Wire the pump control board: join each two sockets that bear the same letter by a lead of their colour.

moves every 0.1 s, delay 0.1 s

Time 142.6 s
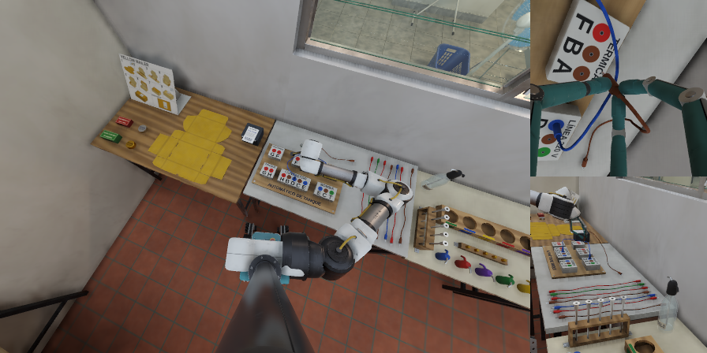C568 R557741384514589543534455583007t500485700i506503700m493504700e622676302

hold
hold
R499499499
hold
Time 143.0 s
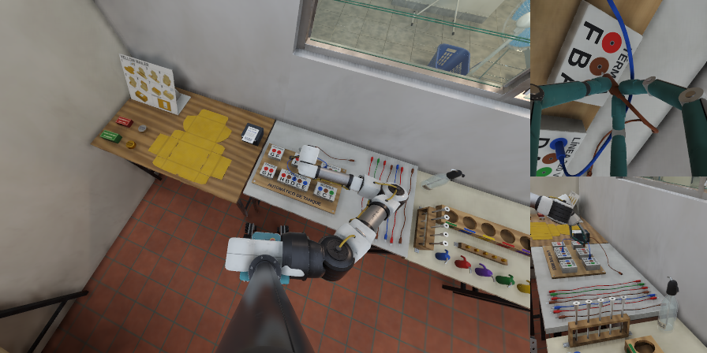C568 R557749384514589543534455582007t500485700i506503700m493504700e622680301

hold
R498500499501500500500
R498502499
R498504499502500499500
R498505499
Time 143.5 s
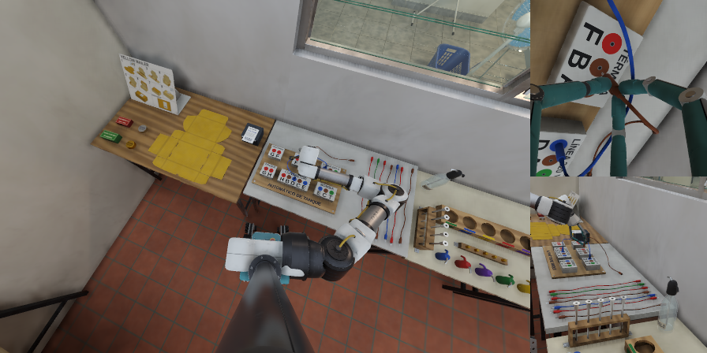C568 R556750384514589544534454582007t500485700i506503700m493504700e622680301

R498505499
R498505498
R499504499
R500503500
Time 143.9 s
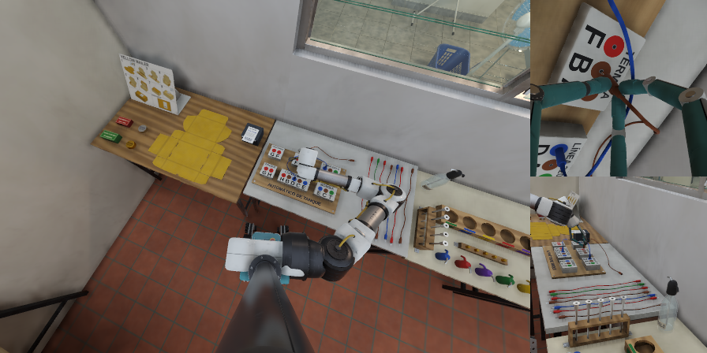C568 R556752384514588545534453582007t500485700i506503700m493504700e621682301

R501503501
hold
R500503500
R499502499
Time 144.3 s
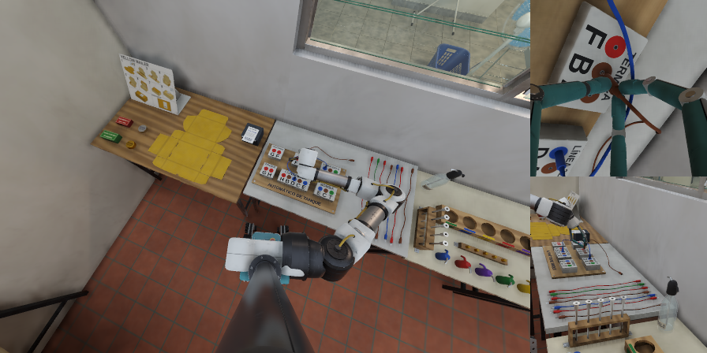C568 R557754384514588545534453582007t500485700i506503700m493504700e621683300

Re501498499
R498500499
hold
R499499499
